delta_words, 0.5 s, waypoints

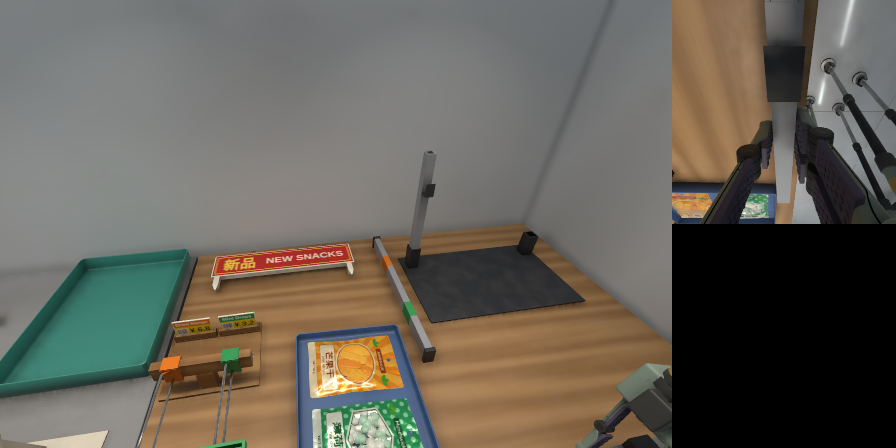R 359 495 178, -34 94 -6, 16 -1 -99, 19. Base. Head 9 33. Camera 1349, 0 55 84, 100 0 0

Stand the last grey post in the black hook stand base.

R left 8 up 84 near 38 tipaway 2 ccw 19 tipleft 13 close 10 B500500500 E501500
